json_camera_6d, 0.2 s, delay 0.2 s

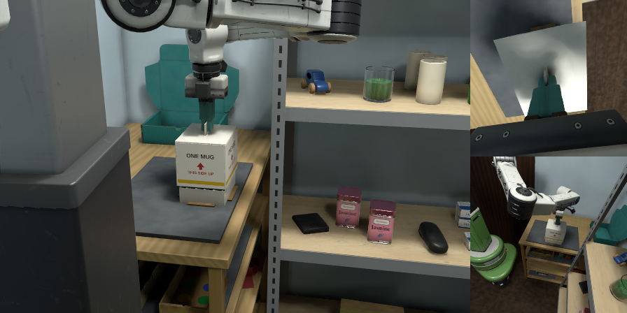R -68 -77 1230, 0 94 35, 98 7 -18, 3. Base. Camera 552, 0 -94 -35
{"arm": {"position": [-0.068, -0.077, 1.230], "rotation": [0.190, -0.340, 0.921, 0.982, 0.066, -0.178], "gripper": 0.003}, "base": [0.000, 0.000, 0.000]}

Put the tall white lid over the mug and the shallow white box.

{"arm": {"position": [-0.068, -0.070, 1.233], "rotation": [0.190, -0.340, 0.921, 0.982, 0.066, -0.178], "gripper": 0.001}, "base": [0.000, 0.000, 0.000]}
